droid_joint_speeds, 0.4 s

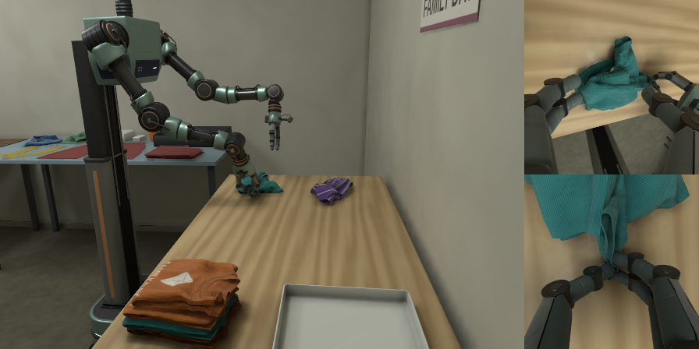R joints 23 -7 52 17 -66 -2, 556 -79 38, 15 39 -91, 99 -5 14, 0, tips 0 -5 142, 12 6 145, -12 7 145. L joints 42 -4 50 18 -91 92, 624 120 184, 0 -35 -94, -1 -94 35, 69, tips 0 44 145, 12 -42 146, -12 -42 146. Torso joints 892. Base. Camera 874 -1634 565, -16 95 -28, 99 16 -3

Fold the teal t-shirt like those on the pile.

[-0.05, 0.10, 0.24, 0.17, -0.22, -0.02, 1.00, 0.000, 0.000, 0.000, 0.000, 0.000, 0.000, 0.000, 0.000, 0.000, 0.00, 0.00, 0.00, 0.00, 0.00, 0.00, 0.45, 0.000, 0.000, 0.000, 0.000, 0.000, 0.000, 0.000, 0.000, 0.000, 0.000, 0.000, 0.000, 0.000]
